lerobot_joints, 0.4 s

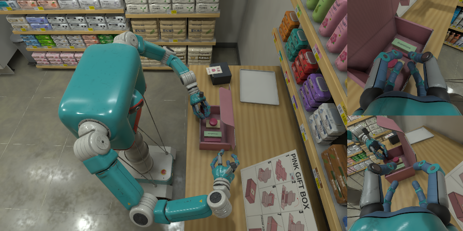R joints 33 36 -2 85 -79 82 -90, 525 -222 1053, 18 92 -34, 45 -39 -81, 51, tips 0 -32 123, 31 0 123, 0 32 123, -32 0 123. L joints 31 37 -44 118 -135 48 -39, 443 37 959, 45 -74 -51, -42 -68 61, 20, tips 0 17 124, 17 0 123, 0 -17 123, -16 0 123. Torso joints 493. Base. Camera 381 -563 1891, -9 54 -84, 99 9 -5
{"right_j1.pos": 33.5, "right_j2.pos": 35.9, "right_j3.pos": -2.1, "right_j4.pos": 84.9, "right_j5.pos": -78.8, "right_j6.pos": 81.7, "right_j7.pos": -89.6, "right_grip.pos": 40, "right_thumb_x.pos": 0.0, "right_thumb_y.pos": -31.8, "right_thumb_z.pos": 123.1, "right_index_x.pos": 31.2, "right_index_y.pos": 0.0, "right_index_z.pos": 122.7, "right_middle_x.pos": 0.0, "right_middle_y.pos": 32.4, "right_middle_z.pos": 123.5, "right_ring_x.pos": -31.5, "right_ring_y.pos": 0.0, "right_ring_z.pos": 123.3, "left_j1.pos": 31.2, "left_j2.pos": 36.7, "left_j3.pos": -43.6, "left_j4.pos": 118.2, "left_j5.pos": -135.5, "left_j6.pos": 48.0, "left_j7.pos": -38.9, "left_grip.pos": 16, "left_thumb_x.pos": 0.0, "left_thumb_y.pos": 16.8, "left_thumb_z.pos": 123.5, "left_index_x.pos": 16.6, "left_index_y.pos": 0.0, "left_index_z.pos": 123.1, "left_middle_x.pos": 0.0, "left_middle_y.pos": -16.9, "left_middle_z.pos": 123.5, "left_ring_x.pos": -16.4, "left_ring_y.pos": 0.0, "left_ring_z.pos": 123.4, "t1.pos": 493.1, "forward.pos": 0.0, "left.pos": 0.0, "turn_left.pos": 0.0}

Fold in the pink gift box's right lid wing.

{"right_j1.pos": 43.1, "right_j2.pos": 30.5, "right_j3.pos": -7.8, "right_j4.pos": 68.7, "right_j5.pos": -91.7, "right_j6.pos": 74.3, "right_j7.pos": -103.8, "right_grip.pos": 16, "right_thumb_x.pos": 0.0, "right_thumb_y.pos": -16.7, "right_thumb_z.pos": 121.7, "right_index_x.pos": 14.1, "right_index_y.pos": 0.0, "right_index_z.pos": 121.1, "right_middle_x.pos": 0.0, "right_middle_y.pos": 14.6, "right_middle_z.pos": 121.2, "right_ring_x.pos": -14.6, "right_ring_y.pos": 0.0, "right_ring_z.pos": 121.0, "left_j1.pos": 30.4, "left_j2.pos": 36.3, "left_j3.pos": -44.5, "left_j4.pos": 116.9, "left_j5.pos": -136.5, "left_j6.pos": 47.4, "left_j7.pos": -39.7, "left_grip.pos": 16, "left_thumb_x.pos": 0.0, "left_thumb_y.pos": 17.0, "left_thumb_z.pos": 123.7, "left_index_x.pos": 16.3, "left_index_y.pos": 0.0, "left_index_z.pos": 123.3, "left_middle_x.pos": 0.0, "left_middle_y.pos": -17.2, "left_middle_z.pos": 123.7, "left_ring_x.pos": -48.7, "left_ring_y.pos": 0.0, "left_ring_z.pos": 127.6, "t1.pos": 492.6, "forward.pos": 0.0, "left.pos": 0.0, "turn_left.pos": 0.0}
